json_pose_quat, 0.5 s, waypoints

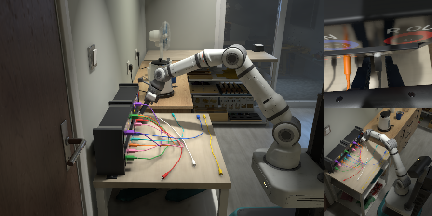R 715 -275 60, 49 -3 -87, -5 -100 0, 24. Base. Camera 637 1154 624, -2 -93 -36, -100 2 -1
{"arm": {"position": [0.715, -0.275, 0.060], "rotation": [0.006, 0.967, -0.026, 0.252], "gripper": 0.024}, "base": [0.000, 0.000, 0.000]}

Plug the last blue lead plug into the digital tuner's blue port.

{"arm": {"position": [0.651, -0.276, 0.080], "rotation": [0.035, 0.963, -0.139, 0.228]}}
